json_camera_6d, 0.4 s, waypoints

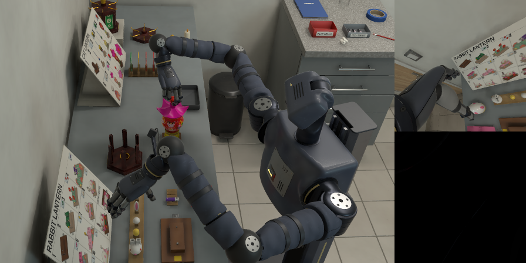R -95 -127 1898, -6 74 67, 48 61 -63, 29, tips 15 25 124, 24 69 125, 6 69 125, -10 40 66, -21 39 59. L -183 201 1369, -6 73 68, 93 -20 30, 96, tips 15 12 123, 21 -106 124, 4 -106 125, -13 -107 122, -28 -104 102. Base. Camera 1429, 6 -73 -68
{"right": {"position": [-0.095, -0.127, 1.898], "rotation": [0.873, -0.284, 0.396, 0.483, 0.611, -0.627], "gripper": 0.029, "thumb": [0.015, 0.025, 0.124], "index": [0.024, 0.069, 0.125], "middle": [0.006, 0.069, 0.125], "ring": [-0.010, 0.040, 0.066], "little": [-0.021, 0.039, 0.059]}, "left": {"position": [-0.183, 0.201, 1.369], "rotation": [-0.353, -0.651, 0.672, 0.934, -0.202, 0.296], "gripper": 0.096, "thumb": [0.015, 0.012, 0.123], "index": [0.021, -0.106, 0.124], "middle": [0.004, -0.106, 0.125], "ring": [-0.013, -0.107, 0.122], "little": [-0.028, -0.104, 0.102]}, "base": [0.000, 0.000, 0.000]}

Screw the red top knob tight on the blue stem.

{"right": {"position": [-0.094, -0.128, 1.899], "rotation": [0.814, -0.360, 0.457, 0.579, 0.578, -0.576], "gripper": 0.029, "thumb": [0.015, 0.025, 0.124], "index": [0.024, 0.069, 0.125], "middle": [0.006, 0.069, 0.125], "ring": [-0.010, 0.040, 0.065], "little": [-0.021, 0.039, 0.059]}, "left": {"position": [-0.182, 0.201, 1.368], "rotation": [-0.353, -0.651, 0.672, 0.934, -0.201, 0.296], "gripper": 0.096, "thumb": [0.015, 0.012, 0.123], "index": [0.021, -0.106, 0.124], "middle": [0.004, -0.106, 0.125], "ring": [-0.013, -0.107, 0.122], "little": [-0.028, -0.104, 0.102]}, "base": [0.000, 0.000, 0.000]}
